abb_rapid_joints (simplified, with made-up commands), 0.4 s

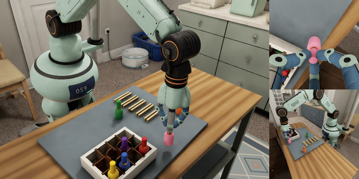R joints 4 41 70 0 61 -5, 605 -43 120, 1 0 -100, 100 2 1, 11, tips 0 -14 146, 11 6 146, -11 7 146. Torso joints 278. Base. Camera 880 -487 586, -58 60 -55, 71 70 1
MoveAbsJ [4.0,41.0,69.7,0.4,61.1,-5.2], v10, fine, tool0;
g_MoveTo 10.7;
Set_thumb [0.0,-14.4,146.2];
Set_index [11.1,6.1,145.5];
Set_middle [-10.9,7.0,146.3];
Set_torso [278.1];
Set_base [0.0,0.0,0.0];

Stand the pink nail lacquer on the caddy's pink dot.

MoveAbsJ [8.7,34.1,69.2,0.7,68.6,-5.7], v300, fine, tool0;
g_MoveTo 0.0;
Set_thumb [0.0,-1.1,140.4];
Set_index [-2.9,-0.9,137.5];
Set_middle [5.1,-3.9,136.3];
Set_base [0.0,0.1,0.0];
